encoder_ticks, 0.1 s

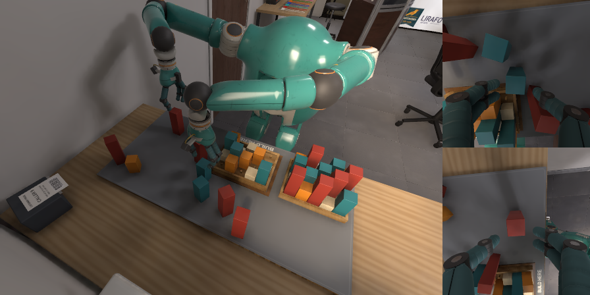R joints 94 103 -59 127 -74 87 48, 386 -329 933, -1 1 -100, -100 -2 1, 54, tips 0 -36 145, 12 35 146, -12 35 146. L joints 125 18 -87 59 -76 85 -29, 542 -102 888, 0 0 -100, -9 -100 0, 54, tips 0 36 145, 12 -35 146, -12 -35 146. Torso joints 394. Base. Camera 900 151 1406, -61 -31 -73, -48 88 2
3116,3223,1374,3497,1208,3041,2595,54,0,-36,145,12,35,146,-12,35,146,3470,2257,1062,2715,1183,3011,1716,54,0,36,145,12,-35,146,-12,-35,146,394,0,0,2048

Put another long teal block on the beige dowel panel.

3100,3231,1366,3501,1193,3023,2586,55,0,-36,145,12,35,147,-12,35,146,3470,2256,1062,2715,1183,3011,1715,54,0,36,145,12,-35,146,-12,-35,146,394,0,0,2048
